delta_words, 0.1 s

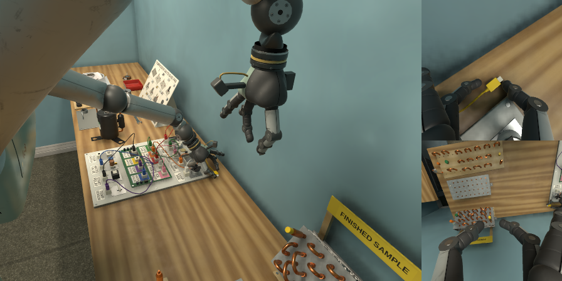R 101 284 465, 0 100 0, -38 0 93, 27, tips 0 -23 145, 23 103 129, 0 21 147, -23 103 129. L 58 789 1009, 62 78 -13, -25 4 -97, 37, tips 0 28 145, 23 -103 129, 0 -26 146, -23 -103 129. Base. Camera 807, 3 53 85, 100 -5 0

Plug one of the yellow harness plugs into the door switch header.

R right 0 open 1t500500500i500500500m500500500r500500500 L left 1 down 3 tipaway 0 close 3t500497500i500500500m500503500r500500500 B500500500
